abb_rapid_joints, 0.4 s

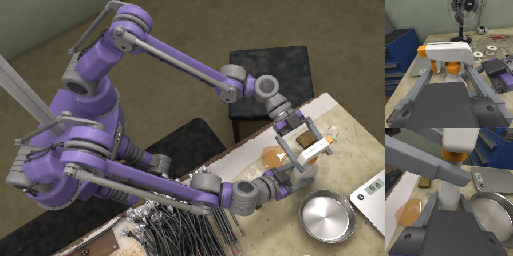R joints -6 48 126 53 43 -67, 697 34 830, 61 62 -50, 71 -70 0, 50. L joints 2 42 120 71 47 -82, 715 43 915, 67 -66 -34, -70 -71 0, 80. Torso joints 278. Camera 626 -327 1745, -28 42 -86, 95 27 -18
T_ROB_R: MoveAbsJ [-6.0,47.6,125.7,53.0,42.8,-67.2], vmax, fine, tool0;
T_ROB_R: g_MoveTo 50.0;
T_ROB_L: MoveAbsJ [2.2,42.3,120.5,70.8,46.6,-82.3], vmax, fine, tool0;
T_ROB_L: g_MoveTo 80.0;
Set_torso [277.8];

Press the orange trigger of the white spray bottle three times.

T_ROB_R: g_MoveTo 40.1;
T_ROB_L: g_MoveTo 40.0;
